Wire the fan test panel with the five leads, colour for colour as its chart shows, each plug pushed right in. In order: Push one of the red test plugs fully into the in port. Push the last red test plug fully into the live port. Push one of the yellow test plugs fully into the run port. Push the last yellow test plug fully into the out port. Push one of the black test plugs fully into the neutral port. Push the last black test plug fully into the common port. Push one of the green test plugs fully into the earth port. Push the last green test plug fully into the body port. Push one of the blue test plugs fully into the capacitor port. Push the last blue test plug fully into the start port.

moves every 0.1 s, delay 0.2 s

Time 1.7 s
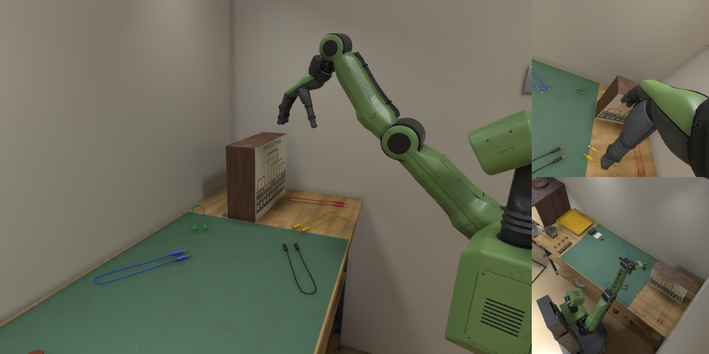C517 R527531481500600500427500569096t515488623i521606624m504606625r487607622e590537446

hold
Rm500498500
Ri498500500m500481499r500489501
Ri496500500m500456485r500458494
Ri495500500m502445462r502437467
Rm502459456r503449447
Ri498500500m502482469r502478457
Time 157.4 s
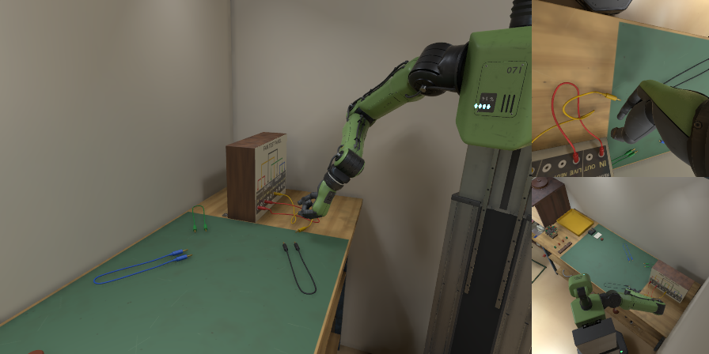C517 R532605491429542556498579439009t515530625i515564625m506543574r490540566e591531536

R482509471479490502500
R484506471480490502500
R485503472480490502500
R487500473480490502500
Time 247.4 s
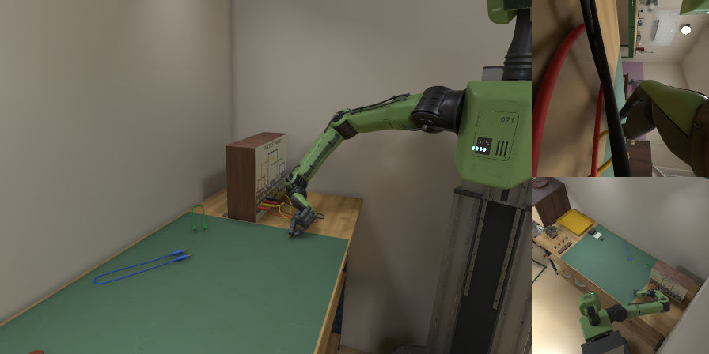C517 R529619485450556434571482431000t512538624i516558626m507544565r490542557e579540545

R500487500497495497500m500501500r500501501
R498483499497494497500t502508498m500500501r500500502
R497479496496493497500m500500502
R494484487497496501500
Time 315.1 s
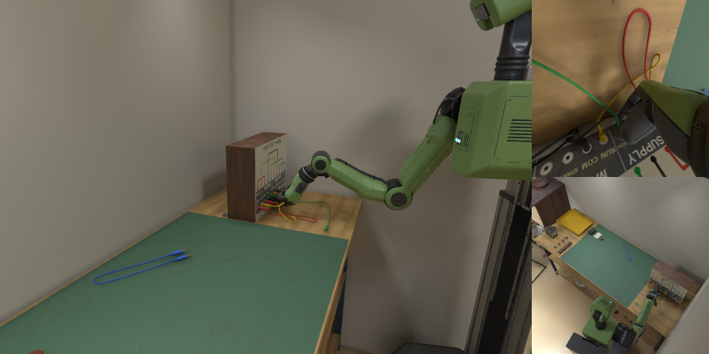C517 R520610541439537570474574438009t515529624i515564625m506544573r490541565e619597511

hold
R503497496
R506493493499500501500
R510487490499500502500
R513485490499500502500
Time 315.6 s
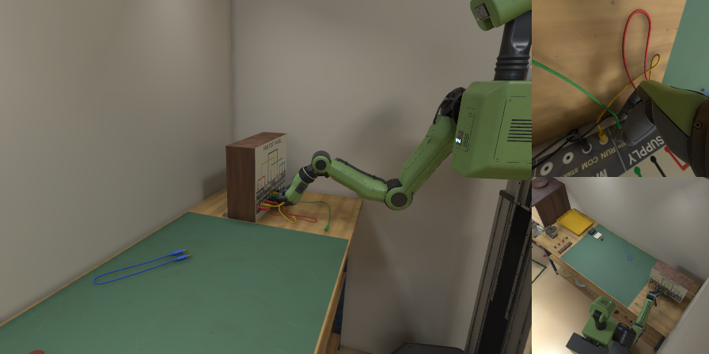C517 R520610541439537570474574438010t515529624i515564625m506543574r490540566e619597511

R513485492499500502500
R512486494500500503500
R517485495500500508500
R524483494501501513500
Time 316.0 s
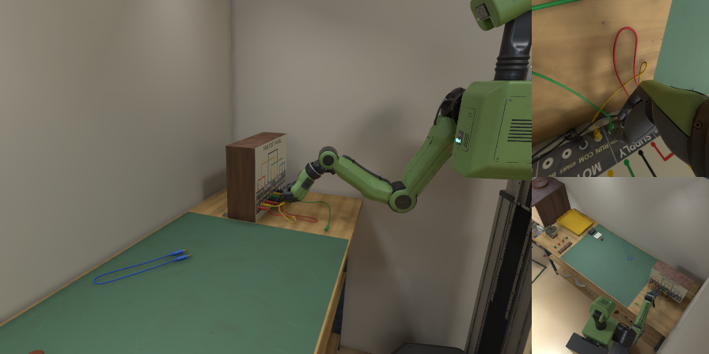C517 R525604537438537569472572436010t515529624i515564625m506543574r490540566e622599509

R524487496500501514500
R519493497500501513500
R515496498500501512500
R517496498500501513500
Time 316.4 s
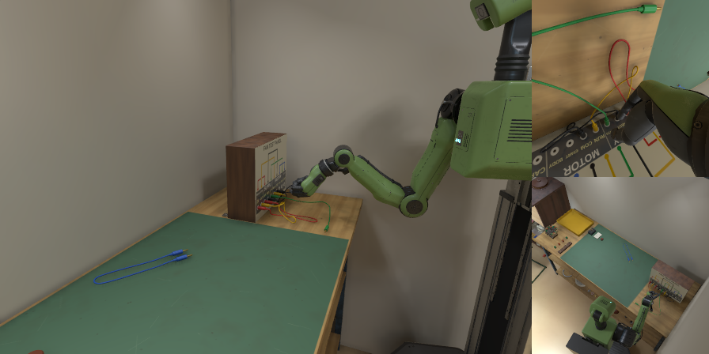C517 R533598534434527570461567437010t515529624i515564625m506543574r490540566e633603507

R525493495499501518500
R535491492498500522500
R539492490497499522500
R537494489496499520500
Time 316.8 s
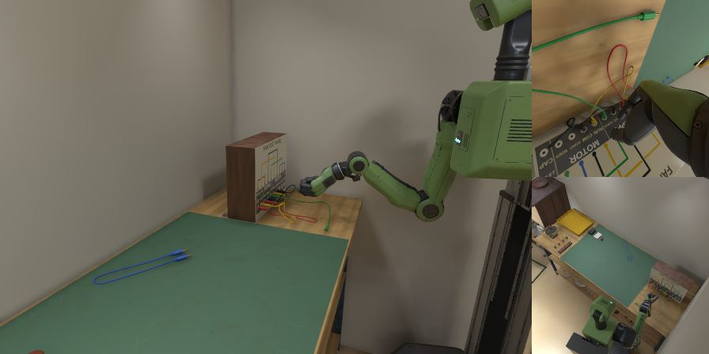C517 R541595533431514571448558437010t515529624i515564625m506543574r490540566e648606506

R534495489495498517500
R533494489496497515500
R532492489496497514500
R530491489496497513500
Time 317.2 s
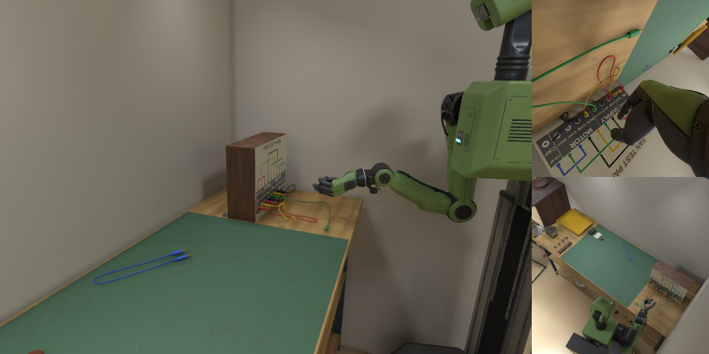C517 R556592528428498569435537434009t515529624i515564625m506543574r490540566e673605505

R525491490496497510500
R518493493497498508500
R510496496
hold
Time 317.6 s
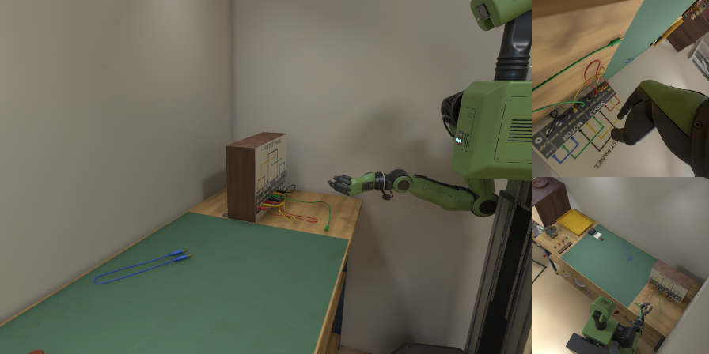C517 R568588524426489566433521429009t515529624i515564625m506543574r490540566e691599504

R500500500500500500500
hold
hold
B499500498
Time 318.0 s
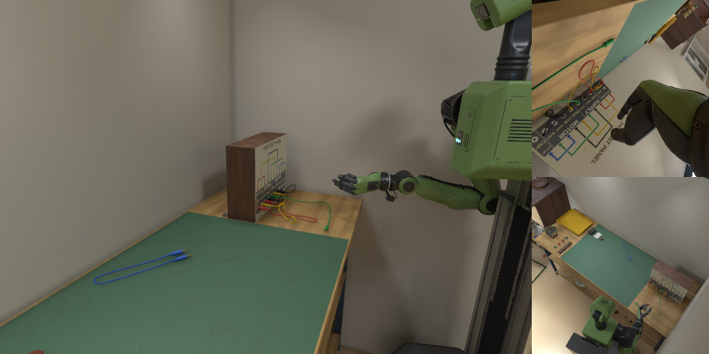C517 R571587523426487566433518428009t515529624i515564625m506543574r490540566e694598503

B493500489
B483500472
B472501453
B465502442
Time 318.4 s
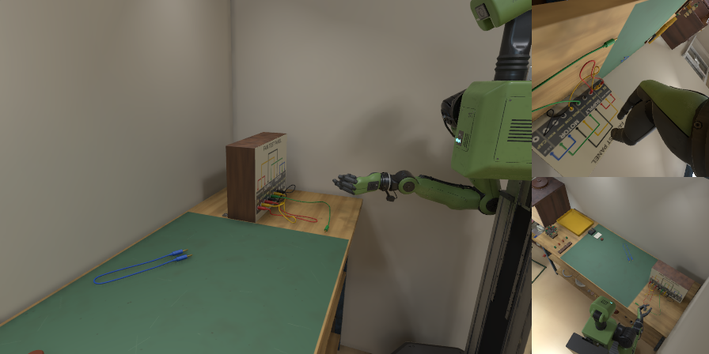C517 R573587524427487567432518429009t515529624i515564625m506543574r490540566e698598502

B464502441
B470501452
B481501469
B493500489
